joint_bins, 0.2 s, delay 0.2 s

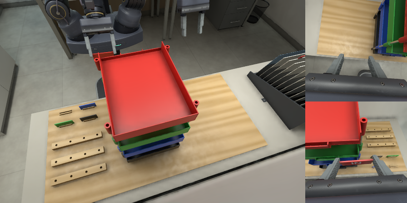R joints -92 45 -73 110 4 23 25, 489 -23 316, 71 -5 -71, 0 -100 7, 79. L joints 5 7 -2 91 -18 55 -4, 505 343 352, 42 0 -91, 1 -100 0, 60. Torso joints 587. Base. Camera 1012 9 749, -50 17 -85, 29 96 3

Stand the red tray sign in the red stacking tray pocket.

134 134 139 99 126 151 137 175 128 128 128 128 128 128 128 138 128 128 128 128
